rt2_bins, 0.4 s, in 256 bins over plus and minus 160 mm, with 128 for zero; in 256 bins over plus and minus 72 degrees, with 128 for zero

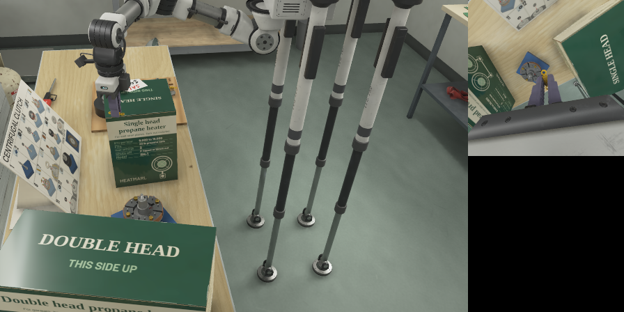R 708 355 347, -1 0 -100, -22 -98 0, 9. Base. Camera 556 1378 1035, -14 -76 -64, -99 13 6

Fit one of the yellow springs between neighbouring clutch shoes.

0 110 189 93 128 128 127 254 128 128 128
